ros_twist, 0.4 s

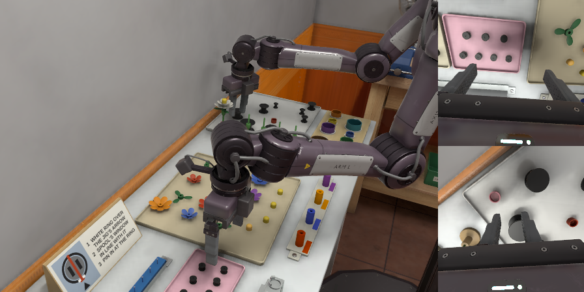R 603 -96 66, 7 -5 -100, -47 -88 1, 33. L 380 482 91, 0 0 -100, 0 -100 0, 110. Base. Camera 149 1059 662, 35 -79 -51, -90 -43 5

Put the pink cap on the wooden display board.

right_twist: {linear: {x: 0.083, y: 0.026, z: -0.046}, angular: {x: 0.00, y: -0.03, z: 0.07}}
right_gripper: {position: 0.033}
left_twist: {linear: {x: 0.000, y: 0.000, z: 0.000}, angular: {x: 0.00, y: 0.00, z: 0.00}}
left_gripper: {position: 0.110}
cmd_vel: {linear: {x: 0.000, y: 0.000}, angular: {z: 0.000}}
